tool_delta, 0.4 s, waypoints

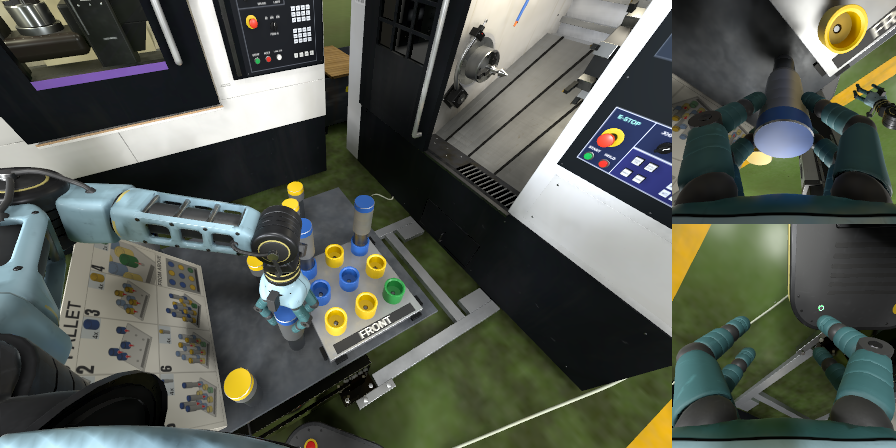R 234 999 -115, 0 100 0, -96 0 30, 63, tips 19 -40 131, 19 40 131, -19 40 131, -19 -40 131. L -95 529 220, -4 99 -14, 95 0 -30, 32, tips 19 24 130, 19 -24 130, -19 -23 130, -19 23 130. Base. Head 17 49. Camera 1508, 0 75 66, 100 0 0

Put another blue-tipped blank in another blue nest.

R500499500500500500501t500501500i500500500m500500500r500500500 L498500477499500500485t500482494i500528489m500526490r500474490 B500500501
